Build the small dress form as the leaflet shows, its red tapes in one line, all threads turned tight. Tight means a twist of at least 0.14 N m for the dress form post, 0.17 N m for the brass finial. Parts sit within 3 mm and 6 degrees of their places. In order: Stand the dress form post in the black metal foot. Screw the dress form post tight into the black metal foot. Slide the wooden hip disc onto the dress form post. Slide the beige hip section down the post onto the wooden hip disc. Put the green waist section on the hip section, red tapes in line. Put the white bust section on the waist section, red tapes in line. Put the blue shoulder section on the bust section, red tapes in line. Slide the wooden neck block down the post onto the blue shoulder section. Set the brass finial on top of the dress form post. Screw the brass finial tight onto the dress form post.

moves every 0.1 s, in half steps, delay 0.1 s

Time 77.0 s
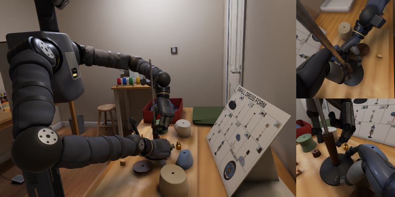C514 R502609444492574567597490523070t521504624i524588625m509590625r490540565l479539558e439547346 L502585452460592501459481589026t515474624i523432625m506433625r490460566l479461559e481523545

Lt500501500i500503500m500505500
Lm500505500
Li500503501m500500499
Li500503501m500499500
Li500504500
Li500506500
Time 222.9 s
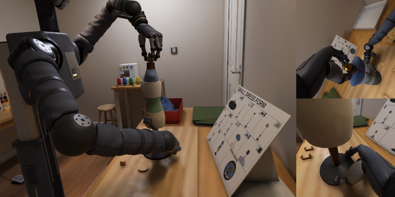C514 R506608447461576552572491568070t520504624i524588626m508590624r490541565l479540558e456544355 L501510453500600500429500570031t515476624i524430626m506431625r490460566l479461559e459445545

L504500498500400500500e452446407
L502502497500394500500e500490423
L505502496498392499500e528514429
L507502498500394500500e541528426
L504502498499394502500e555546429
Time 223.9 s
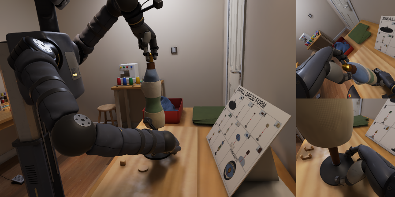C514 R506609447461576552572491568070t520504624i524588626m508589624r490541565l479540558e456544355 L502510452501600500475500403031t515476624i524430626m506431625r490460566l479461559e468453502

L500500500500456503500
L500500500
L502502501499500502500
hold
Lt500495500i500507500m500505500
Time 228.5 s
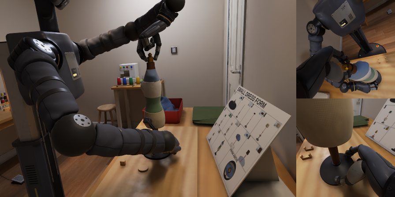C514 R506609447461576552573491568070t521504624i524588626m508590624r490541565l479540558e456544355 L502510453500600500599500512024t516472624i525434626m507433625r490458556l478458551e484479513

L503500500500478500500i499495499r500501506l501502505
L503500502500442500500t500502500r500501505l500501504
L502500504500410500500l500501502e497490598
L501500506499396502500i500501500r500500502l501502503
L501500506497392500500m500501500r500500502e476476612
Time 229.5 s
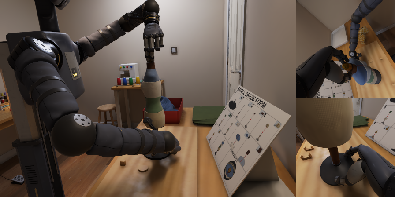C514 R506609447461576552573491568070t521504624i524588626m508590624r490541565l479540558e456544355 L502510453500600501492499600031t516476624i524431625m506430625r490460565l479462559e474466549

L501500498498406499500e418382469
L500500497500408500500
L500500497500408500500e401386401
L501500498500404500500
L504500498500400500500e436448395
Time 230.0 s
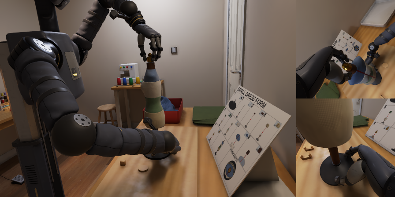C514 R506609447461576552573491568070t521504624i524588626m508590624r490541565l479540558e456544355 L501510453500600500413500549031t516476624i524431625m506431625r490460566l479461560e445430531

L504500498500396500500e485490419
L507502498500394500500e523514432
R496518502 L507502498500394500500e548530439
L502502497499394502500e564546441
L502502497499392502500e573562445
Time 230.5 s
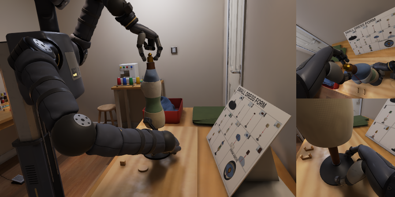C514 R506609447461576552572491568070t521504624i524588626m508590624r490541565l479540558e456544355 L501510453501600500408501462031t516476624i524431625m506431625r490460566l479461560e448432515

L502504497499392502500e581576448
L504504498499394502500e580588453
L504504501500394503500e568588456
L503504502499412504500e533556460
L502502501499456504500
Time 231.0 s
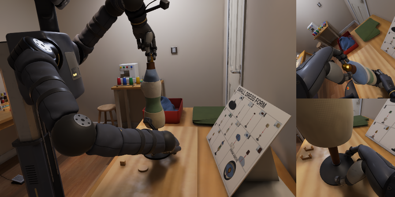C514 R506609447461576552572491568070t521504624i524588626m508589624r490541565l479540558e456544355 L502510452501600500489500401031t516476624i524431625m506431625r490460566l479461560e467453499

L500500500
hold
L502502501500500500500
hold
hold
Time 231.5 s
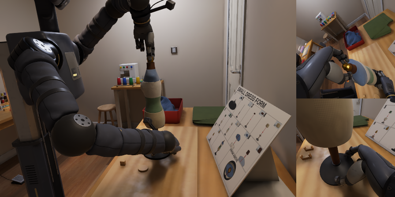C514 R506609447461576552572491568070t521504624i524588626m508590624r490541565l479540558e456544355 L501510452501600500493500400031t516476624i524431625m506431625r490460566l479461560e467454498

Lt499493500i500507500m500505500
Lt499491500i500509500
L504502501t500496500i500504500m500506500
Lt500497500i500499500m500505500
Lt500499499i499502499m500501499
Lt501494498i499504499m500502498r500500498l500500498
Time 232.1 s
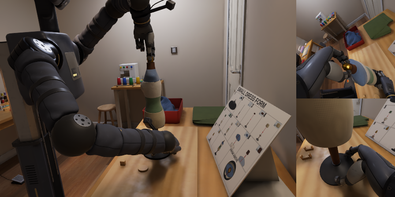C514 R506609447461576552572491568070t521504624i524588626m508590624r490541565l479540558e456544355 L501510452501600500493500400019t515470624i524436625m507436626r490460566l479461560e467454498

L503502500499520502500t501496499r500500497e508502513
L502502501500562503500t501496499m500503499l501500497e521508546
L500502503499594502500t500495499i500504499r500500497
L503502502500604500500t500494499m500504499r500500497l501499498
L502500501500604500500t499493498i499505499l500500498e500486580
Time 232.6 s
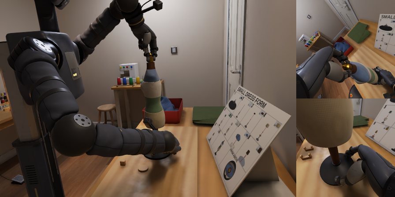C514 R506609447461576552572491568070t521504624i524588626m508590624r490541565l479540558e456544355 L501510452500600500437500423017t516469624i524437625m506436625r490460561l479461556e471453511

L502502501500604500500t499491498m500504499r500500497l500500498e499490589
L503502502500606500500i499505499l500500498
L502502504499606502500r500499497l500499498
L502502504499604502500l500499498
L503502502500604500500
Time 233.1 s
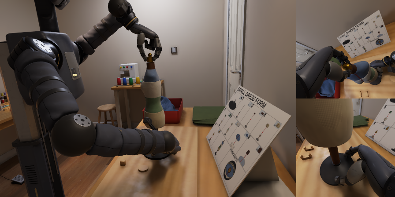C514 R506609447461576552573491568070t521504624i524588626m508590624r490541565l479540558e456544355 L501510453500600500400500503017t515468624i524437625m507436625r491459558l479460553e472455532

L503502502500604500500r499499499l500499499
L503502502499602502500
L505502504499600502500
L506502502500596503500r500499499l500499499
L504502501500596503500e528584496
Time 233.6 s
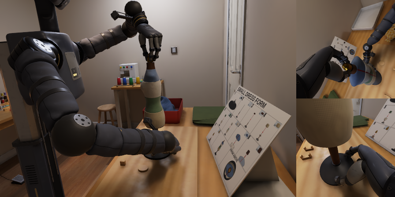C514 R506609447461576552572491568070t521504624i524588626m508590624r490541565l479540558e456544355 L501510453500600500446500584017t515468624i524437625m507436625r490458557l478459552e476474552

L504504501499598502500
L507504500499600502500
L506502499502602501500t500493498r500499500
L506502499500606500500t500492497i499506498e524514418
L506502499500606500500
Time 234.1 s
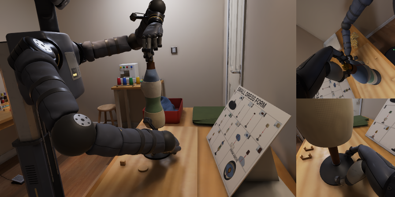C514 R506609447461576552573491568070t521504624i524588626m508590624r490541565l479540558e456544355 L502510453500600500537500593017t515468624i524437625m507436625r490457556l478458551e484491543

L504502498500606500500e511484401
L504502498500606500500e499452404
L504502498500596500500e489444414
L503502500501558498500
L504500501501520498500
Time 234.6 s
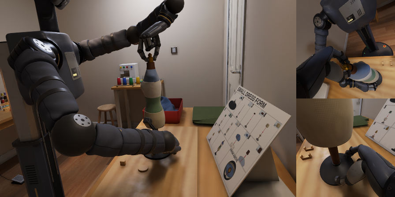C514 R506609447461576552573491568070t521504624i524588626m508590624r490541565l479540558e456544355 L502510453499600499597501526017t515469624i524438625m507437625r490457556l478458551e485484518

hold
hold
L503502500501502498500t500493499i500504499m500503499e497488500
L503502500501506498500t500498500i500501500m500501500e496482495
L504502501500506500500t500501500i500499500m500499500e498488493
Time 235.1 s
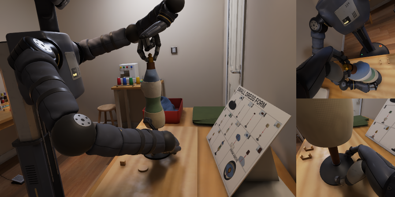C514 R506609447461576552573491568070t521504624i524588626m508590624r490541565l479540558e456544355 L502510453500600500598500520017t515469624i524437625m507436625r490457556l478458551e485481515

L504502501500506500500t500502500i500498500m500498500e498490493
L504502501500508500500t500503500i500497500m500497500
Lt500504500i500496500m500496500
L504502501502494501500
L503502502502478501500i500497500m500497500r500502503l501502502
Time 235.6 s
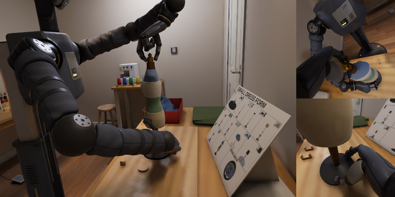C514 R506609447461576552573491568070t521504624i524588626m508590624r490541565l479540558e456544355 L502510453500600500598500517026t515474624i524433625m507432625r490457556l478458551e484480514

L503502502500444500500t500502500r500503504l500501503
L502500504500410500500r500502506l501502506e497492598
L501500506500396500500l500501504
L502500504498392499500e477476610
L502500501498392499500i500499500r500500502l500500502
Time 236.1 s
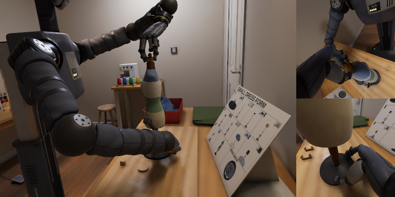C514 R506609447461576552573491568070t521504624i524588626m508590624r490541565l479540558e456544355 L502511453500600501557499582030t515475624i524431625m507430626r490460563l478460557e482478538

L500500500497394500500t500501500r500500502e457450585
L500500500497398500500r500500502
L500498500498400499500r500500502l500500501e442412534
L501500498498404499500
L501500498500408500500e428388476
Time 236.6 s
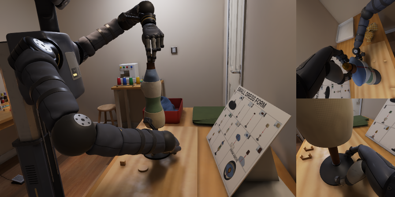C514 R506609447461576552573491568070t521504624i524588626m508590624r490541565l479540558e456544355 L502510454500600500473500596031t515476624i524430625m507430626r490460565l478460559e472463551

L500500497500410500500l501501501
L501500498500410500500e420392423
L501500498500406500500
L504500498500400500500e455448407
L504502498500394500500e500492423
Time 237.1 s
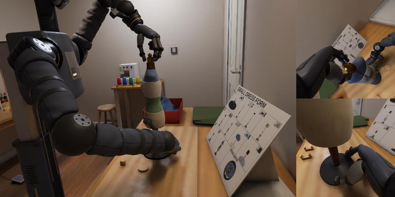C514 R506609447461576552573491568070t521504624i524588626m508590624r490541565l479540558e456544355 L501510453500600500405500531031t515476624i524430625m507430626r490460566l479461560e449433531

L507502498500392500500e528516426
L507502498500392500500e533522420
R494520501 L502502497499394502500e545538423
L501502496500394503500e565562433
R494518501 L502502497500392503500e574580441
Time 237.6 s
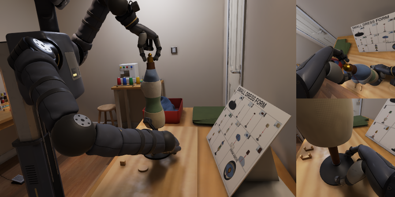C514 R506609447461576552573491568070t521504624i524588626m508590624r490541565l479540558e456544355 L501510453501600499417500444031t515476624i524430625m507430626r490460566l479461560e456437515

L504504498500392503500e572592447
L504506501500392503500
L502504501500412503500e503526445
L500500500500456503500
hold
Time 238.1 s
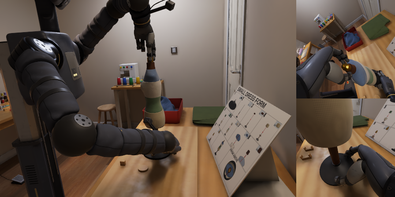C514 R506609447461576552573491568070t521504624i524588626m508590624r490541565l479540558e456544355 L502510452501600500494500400031t515476624i524430625m507430626r490460566l479461560e468454498

R494518501
L503502502499500502500
hold
L503502500
Lt500494501i500505500m500506500
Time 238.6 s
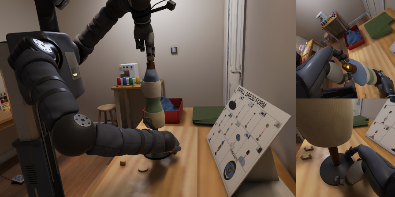C514 R506609447461576552572491568070t521504624i524588626m508590624r490541565l479540558e456544355 L501510452500600500495500400031t515476624i524430625m507430626r490460566l479461560e468454498

Lt500491501
Lt500496500i500505500m500506500
Lt500495500i500505500m500505500
Lt500498499i499501500m500502499
Lt501493498i499501499m500503498r500500499l500500499
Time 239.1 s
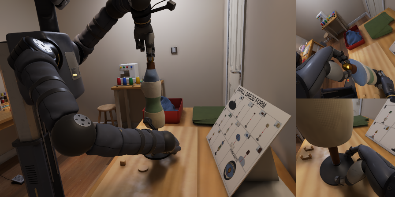C514 R506609447461576552573491568070t521504624i524588626m508590624r490541565l479540558e456544355 L501510452500600500495500400018t515470625i524437626m507436626r490460566l479461560e468454498

L503502500500516500500t501491498i499502499m499504498r500500497l500500497
L502502501500558500500l501500497e517506540
L500500503500592500500t500493498i500503499r500500497
L502502504499604502500t499493498i500504499m500505498r500500497l501499497
L502502501500606500500t499492497i499505499
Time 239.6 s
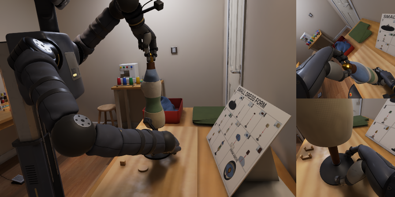C514 R506609447461576552573491568070t521504624i524588626m508590624r490541565l479540558e456544355 L501510452500600500448500415017t516468624i524436625m506436625r490460562l479461556e470454506

L502500501500606500500t499490497m500505498r500500497l500500498e499488589
L503502502499606502500r500500497l500500498
L502502504499606502500t499491497l500500498
L502500504500606500500t499492498i500503499m500504499r500499498l500499498
L503502502500604500500t498493498
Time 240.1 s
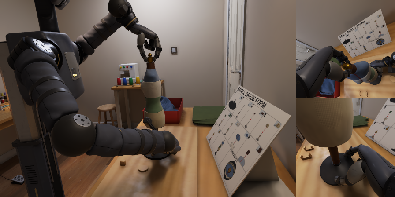C514 R506609447461576552573491568070t521504624i524588626m508590624r490541565l479540558e456544355 L501510453500600500400500500016t516468624i523436625m506436625r491460558l479460553e472455531

L503502502499604502500t498492498i500504499r499499499l500499499
L503502502499600502500t499490497m500505498r499499499l500499499
L506502502499596502500m500506498
L506502502499596502500r500499499l500499499
L506502502500596500500r500498499e526582502
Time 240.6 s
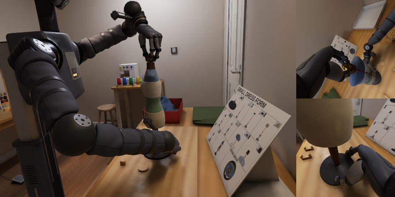C514 R506609447461576552573491568070t521504624i524588626m508590624r490541565l479540558e456544355 L501511453500600500451500587016t515468624i524437625m506436625r490458557l478459551e477477552

L506502502500598500500
L506502499499600502500t499493498i499503499m501505498
L506502499500604500500
L506502499500606500500t499492498i499504499e525518419
L506502499500606500500t499490497m500506498
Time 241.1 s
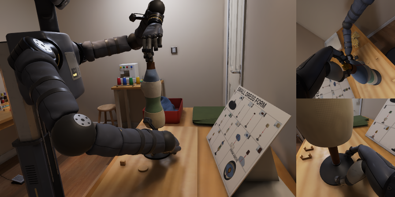C514 R506609447461576552573491568070t521504624i524588626m508590624r490541565l479540558e456544355 L502511453500600500534500594017t515468624i524436625m507436625r490457556l478458551e484491544

L504502498500606500500e513488402
L504502498501606498500e503452400
L504502498501602498500e491434406
L503500500501568498500e491454436
L503500500503526500500
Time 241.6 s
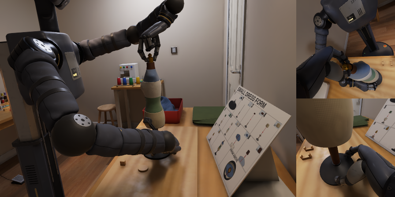C514 R506609447461576552573491568070t521504624i524588626m508590624r490541565l479540558e456544355 L502511453499600499597501526016t515468624i524437625m507436626r490457556l478458551e485484519

hold
L503500502501500498500
Lt498494498i500503499m500504498
L503502500i500502499
L503502500500502500500t500497500i500501500m500501500e498490496
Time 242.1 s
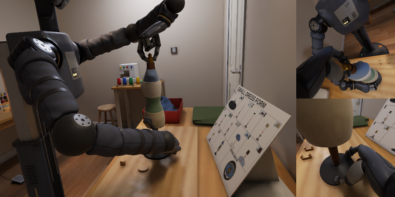C514 R506609447461576552573491568070t521504624i524588626m508590624r490541565l479540558e456544355 L502511453500600500598500521017t514468624i524437625m507436625r490457556l478458551e485482516

L504500501500506500500t501500500i500499500m500499500e495484494
L503500500500508500500t500501500i500498500m500498500
L503502500500508500500t500503500i500497500m500497500
L504502501500506500500t500504500i500496500m500496500
L503502502500506500500t500506500i500496500m500496500r500502504l500501503
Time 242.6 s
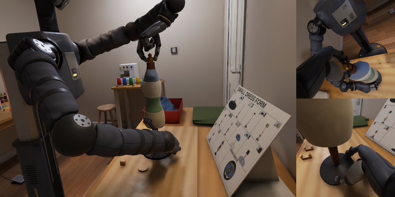C514 R506609447461576552573491568070t521504624i524588626m508590624r490541565l479540558e456544355 L502511453500600500599500515024t515472625i524433625m507432626r490457556l478458551e484480514

L502502501500498500500r500501503
L503502500500484500500r500502507l501502506
L504500501500452500500l500501503e501494548
L505500504500420500500r500500504
L502500507500404500500r500500502l500500502e492490604
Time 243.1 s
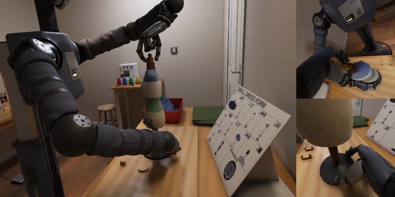C514 R506609447461576552572491568070t521504624i524588626m508590624r490541565l479540558e456544355 L502511453500600500592500538031t515476624i524431625m507430626r490459563l478460556e484480519

L501502506499400502500r500500502e482480604
L500500503499400502500
L500500500500400500500l501500502e464460585
L501500498498400499500
L500500500498400499500e445424551
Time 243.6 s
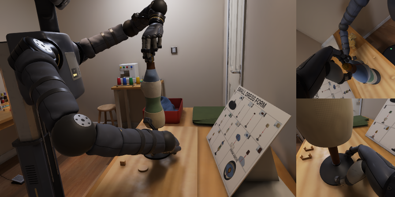C514 R506609447461576552573491568070t521504624i524588626m508590624r490541565l479540558e456544355 L502511453500600501523499597031t515476624i524431625m507430626r490459565l479460559e479473544

L500500500498404499500l500501501
L501500498498408499500e431394496
L501500498499410502500r500500501
L501500498499408502500e415382434
L501500498500406500500
